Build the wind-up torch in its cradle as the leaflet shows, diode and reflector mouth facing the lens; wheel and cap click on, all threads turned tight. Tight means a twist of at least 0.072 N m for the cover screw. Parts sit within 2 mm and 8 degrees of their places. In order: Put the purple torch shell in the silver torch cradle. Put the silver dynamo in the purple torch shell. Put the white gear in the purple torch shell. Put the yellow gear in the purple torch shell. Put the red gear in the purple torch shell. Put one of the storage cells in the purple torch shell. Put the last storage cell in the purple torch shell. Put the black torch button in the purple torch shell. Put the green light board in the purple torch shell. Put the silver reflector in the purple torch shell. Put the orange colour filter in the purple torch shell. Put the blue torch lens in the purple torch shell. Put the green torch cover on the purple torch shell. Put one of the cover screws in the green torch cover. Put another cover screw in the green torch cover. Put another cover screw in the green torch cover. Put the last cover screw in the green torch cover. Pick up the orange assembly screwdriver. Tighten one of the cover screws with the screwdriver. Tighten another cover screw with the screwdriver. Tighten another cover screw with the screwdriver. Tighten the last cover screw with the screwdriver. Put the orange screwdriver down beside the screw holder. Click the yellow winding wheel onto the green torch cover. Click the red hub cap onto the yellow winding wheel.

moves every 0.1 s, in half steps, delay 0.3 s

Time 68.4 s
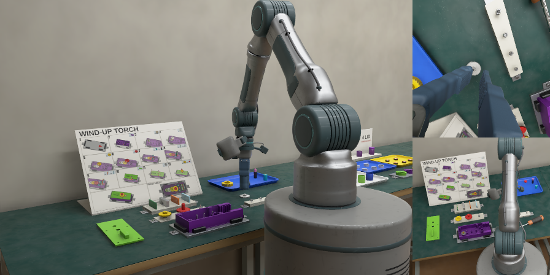C508 R533600613499600495483494402019e551457565

R528498522 B499519500
R528498522 B499519500
R527498524 B499519501
R528496524 B498519501
R528496524 B499519500
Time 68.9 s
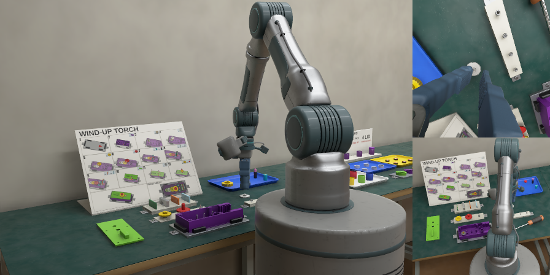C508 R533600613498600495483494402019e548459562

R528498522 B499519500
R527498524 B499519500
R527498524 B498519500
R528496524 B498519500
R528496524 B499519500
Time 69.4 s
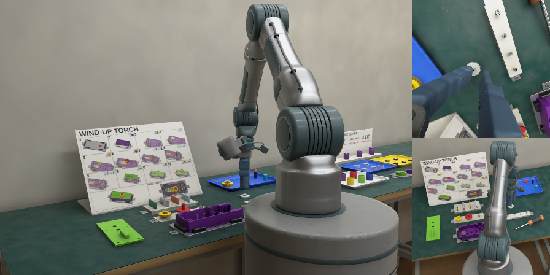C508 R533600613498600495483495402019e545461558

R527498524 B499519501
R526498523 B499518501
R526498523 B498518500
R528496524 B499519500
R526498523 B499519500
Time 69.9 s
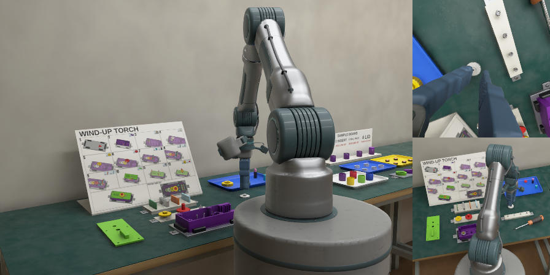C508 R532600613498600495483495402019e542464555

R526496523 B499518501
R526498523 B498518500
R528496522 B498518500
R526496521 B499518500
R526496523 B499518501
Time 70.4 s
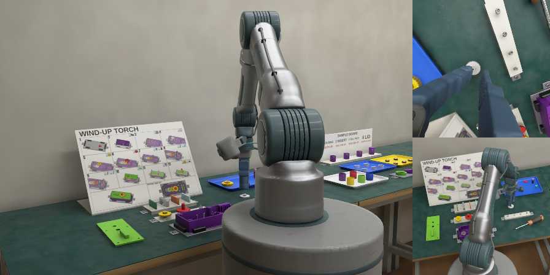C508 R532600613499600495483494402019e539467551

R524498523 B499518500
R524498521 B499517500
R526496521 B499517500
R526498521 B499516501
R523498519 B499516500
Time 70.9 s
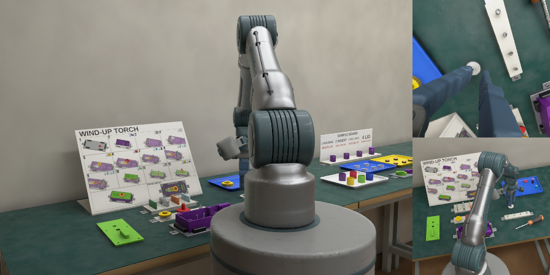C508 R532600613498600495483494402019e536470547

R521496520 B499516500
R523498519 B499516500
R523496517 B499515501
R521498520 B499515500
R521496520 B499515500
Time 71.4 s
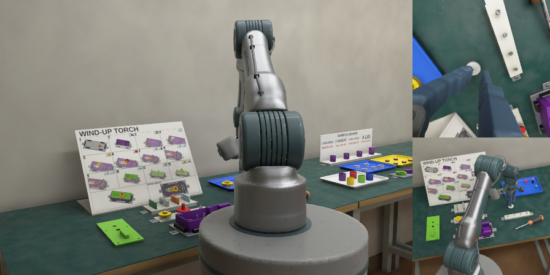C508 R532600613498600495483494402019e533473544

R521498518 B499514500
R520496516 B499514501
R520498516 B499513500
R518496514 B499513500
R518498514 B499512500
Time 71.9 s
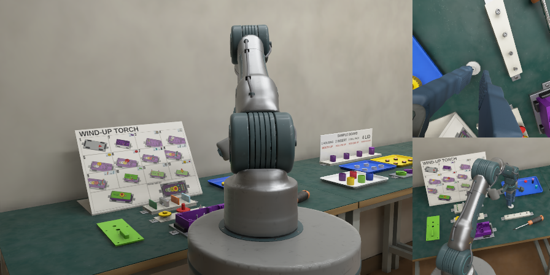C508 R532600613498600495483494402019e531477541

R516496515 B499512500
R515496513 B499512500
R515496513 B499511500
R515498511 B499511500
R515498513 B499510500
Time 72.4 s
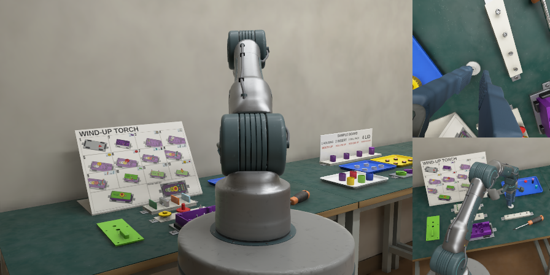C508 R532600613498600495483494402019e528481539

R513496511 B500510501
R513496509 B500509501
R512498507 B500508500
R512498507 B499508500
R512496507 B499507500
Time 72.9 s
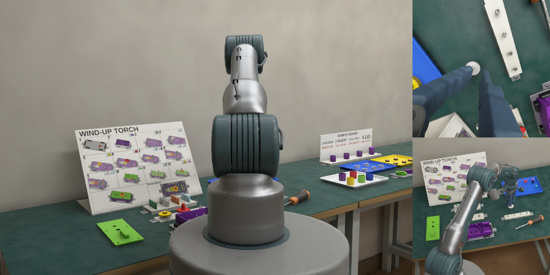C508 R532600613498600495483495402019e527484536

R510496508 B499507500
R508496506 B500506500
R507498504 B500506500
R505496505 B500505500
R507496504 B499505500
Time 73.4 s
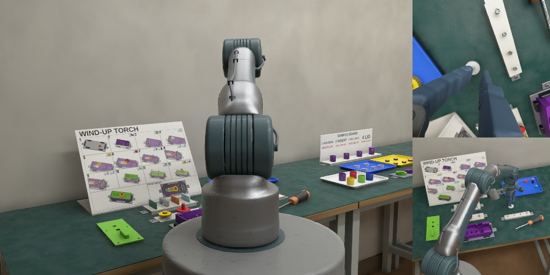C508 R532600613498600495483495402019e525486535

R505498503 B499504500
R504498501 B500503500
R504496501 B500502500
B500502500
R501496498
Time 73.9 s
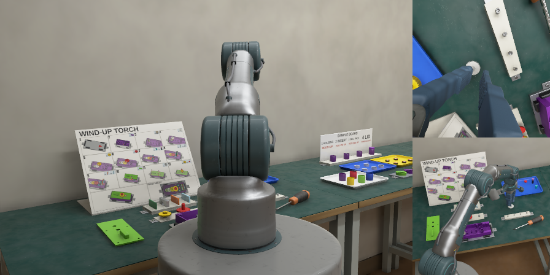C508 R532600613498600495483495402019e524488534

R501496498 B500501500
hold
hold
hold
R502492500501540498533
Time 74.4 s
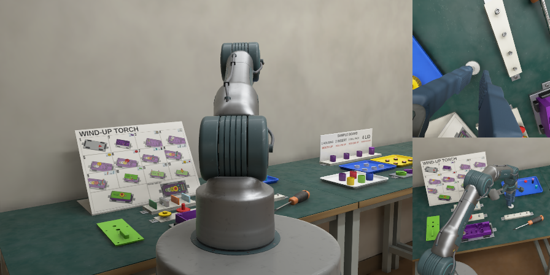C508 R532600613499600495483495402019e524489533

R502488501501580496500
R503488505501600496500
R506490507501602496500
R506494509501602496500
R506494509503602495500
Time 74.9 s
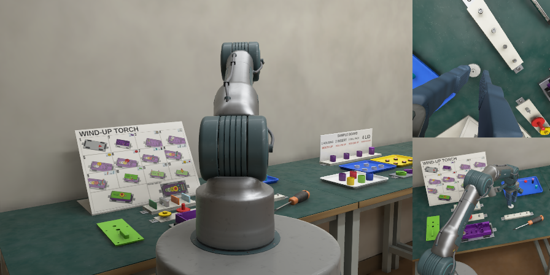C508 R532599614499600495450496413033e524489533

R506496507503600497500
R506496507503600497500
R508498508501602498500
R506498509501602498500
R506498509503602497500
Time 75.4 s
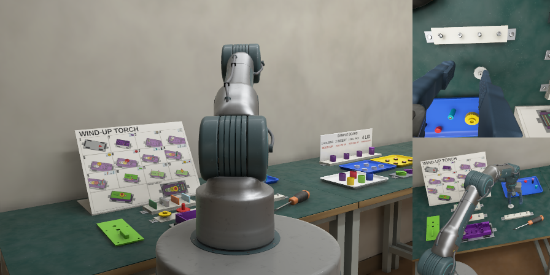C508 R534598616500600497401499485052e524490534

R506498509503600497500
R506500507503600497500
R508502506503602497500
R506502509504602499500
R506504507504600499500
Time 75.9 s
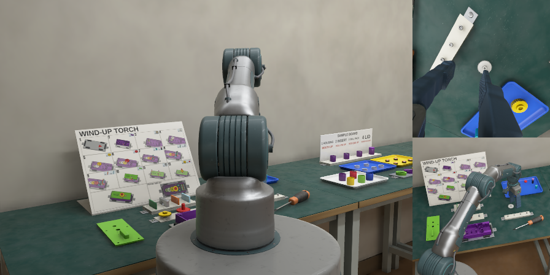C508 R535599619500600498427501568052e525492535

R505504505504600499500
R503504505504602499500
R503506503502602500500
R502508501502594500500
R502506500502560500500
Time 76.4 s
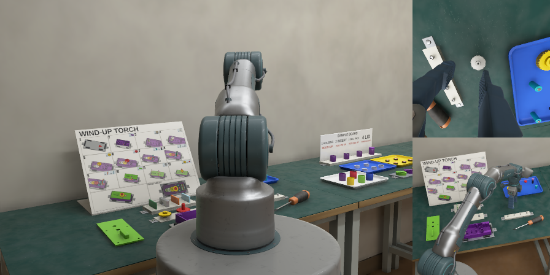C508 R537600622500600500508500600052e526495536

R500500498502524500500
hold
R499496496
R499498496500500500491
R497510497
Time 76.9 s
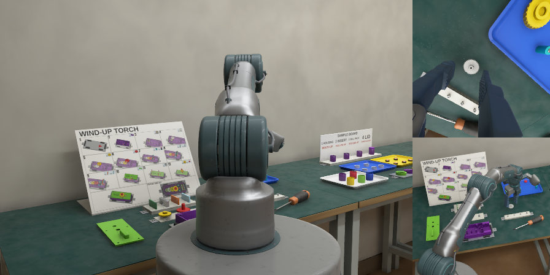C508 R537602623501600501558498581052e526496536

R493524496
R491532496500498500500
R493530496
R497518497
hold
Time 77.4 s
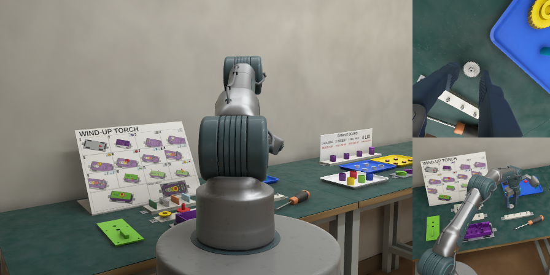C508 R536606622501600501558499581043e526498537

hold
R497500495
R493500489
R481500472
R468500452
R459500442
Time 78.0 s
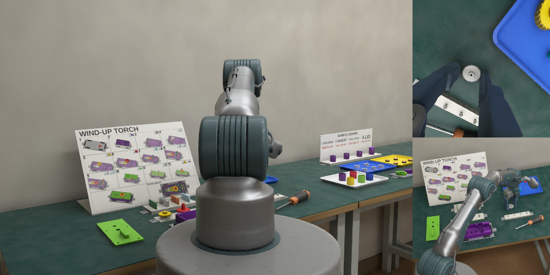C508 R536609622501600501558498582043e525500537

R459500442
R462500443
R462500443
R460500444
R459500442
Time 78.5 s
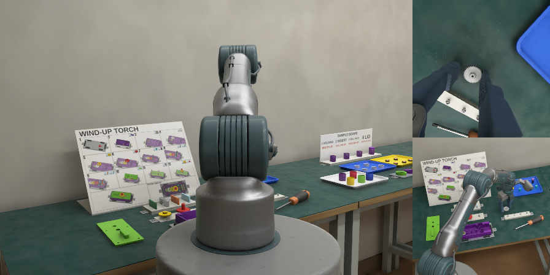C508 R529609613501600502558498582043e522489534

R462500443
R464500447
R475500465
hold
R500498500
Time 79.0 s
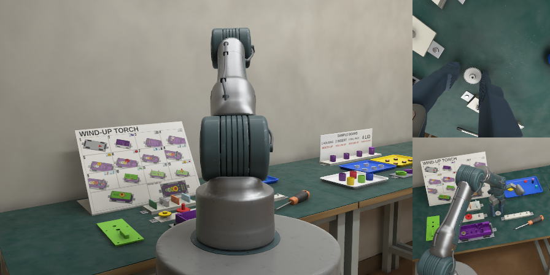C508 R520609599501600502558498582043e517479529

R503494503
R503476505
R503460505500494500500
R498462509502460500500
R490478511500424500500
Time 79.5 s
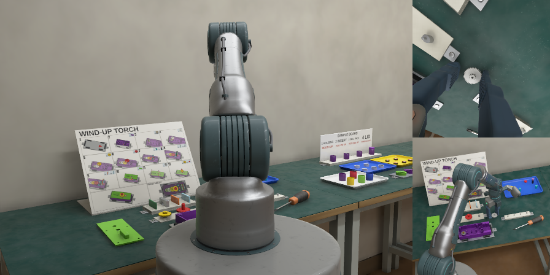C508 R517609595501600501558499582043e515476527

R482492509500404500500
R478496503500402500500
R479496497500400500500
R480496495500400500500
R481496490500400502500
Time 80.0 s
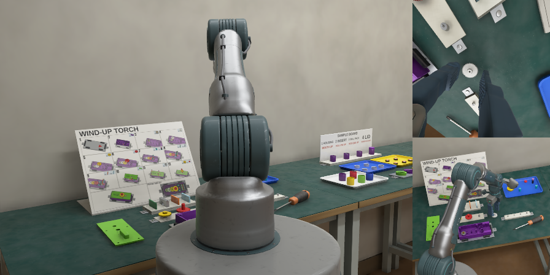C508 R515603598500600501518499598043e514475526

R483496488500408502500
R489496490500440500500
R496498493500476500500
hold
hold
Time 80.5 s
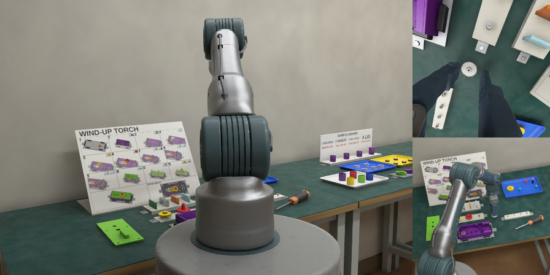C508 R510603597499600501436499577043e512474525

hold
hold
hold
R497496497
hold
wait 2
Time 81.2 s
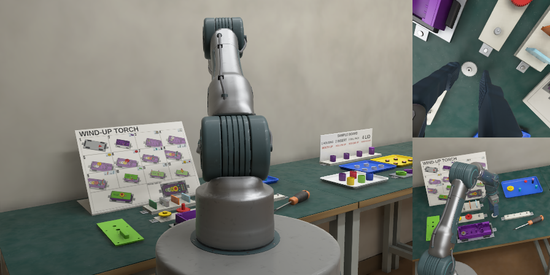C508 R510603596499600501429499570043e512474525

R505510495502502500500
R508522492502504500500
R510530491500504500500
R512526491500504500500
R522516478
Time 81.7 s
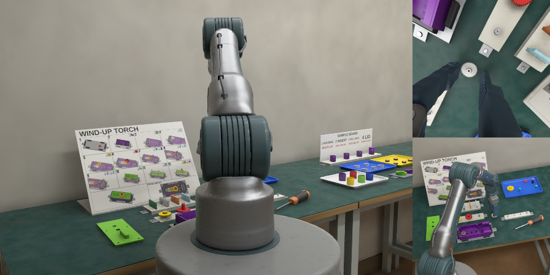C508 R510604596499600501429498571043e512474525

R532504463
R540502453
R542502453
R540502453500500500500
R540502453
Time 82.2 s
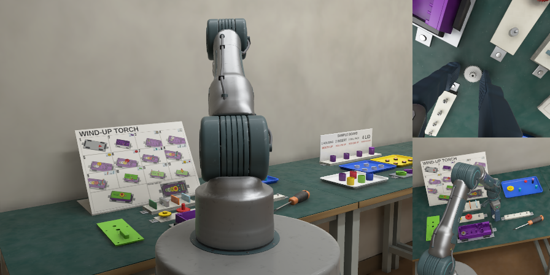C508 R515609591499600501431498572043e515474526

R542502453
R542502453
R540502453
R540502453
R540502453
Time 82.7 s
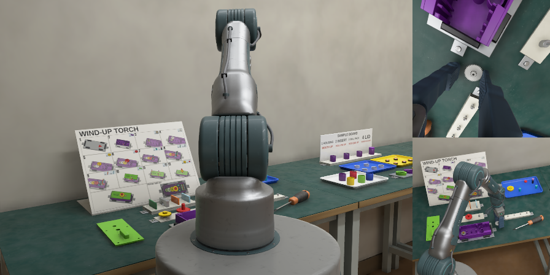C508 R525609580498600502431498572043e521469522

R540502453
R543502455
R540502453
R541502455
R539502456
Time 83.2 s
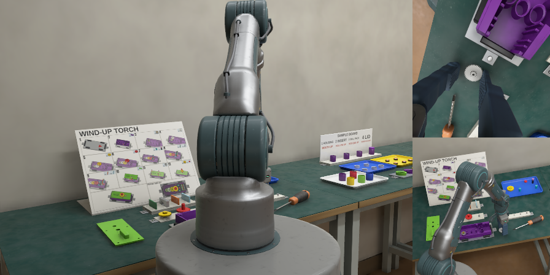C508 R535609570498600502431497572043e527465517

R524502472
R511502487
hold
hold
R500498498
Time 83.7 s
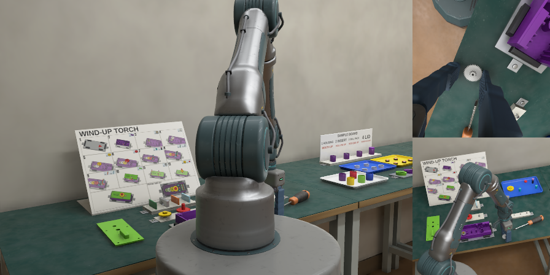C508 R543609561498600502431497573043e532462513

R496496499500502500500
R491494498502520501500
R486496495504538501500
R494496491504530501500
R503498487504512501500
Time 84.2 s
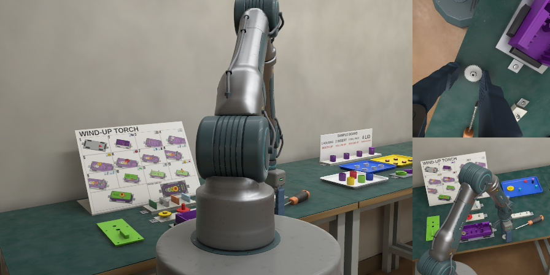C508 R543609561498600501432497574043e533462513

R512498481
R513498476505500503500
R510498475508500506500
R513498476510500508500
R510498481513500509500
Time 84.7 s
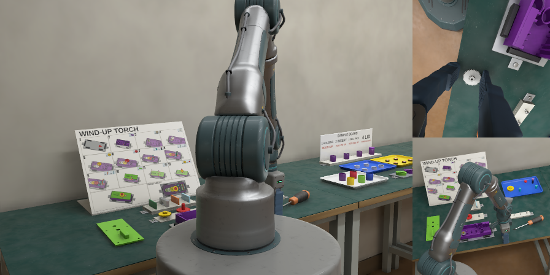C508 R543609558497600505446494584043e533460512

R511498485514500509500
R507500488512500507500
R506500490510500506500
R502498493507500502500
hold
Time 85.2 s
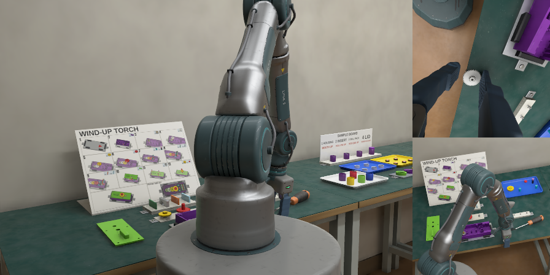C508 R546609554490598515447481583043e538458508

hold
hold
R500500498
hold
hold
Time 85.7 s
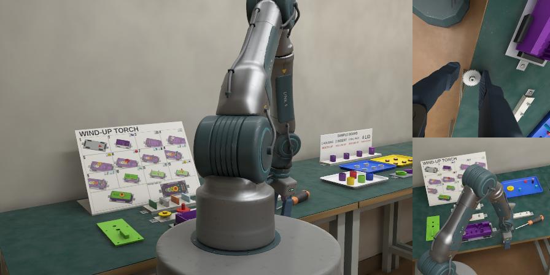C508 R546609553488597519447477582043e540458506

R500500498500500500485
hold
hold
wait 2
R500500498500500500494
hold
